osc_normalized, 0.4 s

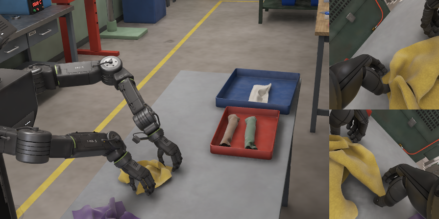R 591 0 832, 3 0 -100, 100 0 3, 47, tips 12 10 104, 18 69 105, 3 69 105, -11 69 103, -23 71 92. L 638 153 833, 1 0 -100, -98 20 -1, 30, tips 13 -18 104, 17 -61 105, 3 -61 105, -11 -61 102, -23 -63 92. Base. Camera 1126 -1219 1757, -30 85 -43, 95 31 -5

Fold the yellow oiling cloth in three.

[-0.001, -0.004, 0.001, 0.000, 0.000, 0.000, 0.05, 0.000, 0.063, -0.004, 0.000, -0.027, -0.003, 0.000, -0.017, 0.000, 0.000, -0.039, 0.000, -0.001, -0.037, 0.000, 0.000, 0.000, 0.000, 0.000, 0.000, 0.000, 0.36, 0.000, -0.014, 0.002, 0.000, 0.014, 0.000, 0.000, 0.006, 0.003, 0.000, 0.023, 0.000, 0.000, 0.025, 0.000, 0.000, 0.000, 0.000]
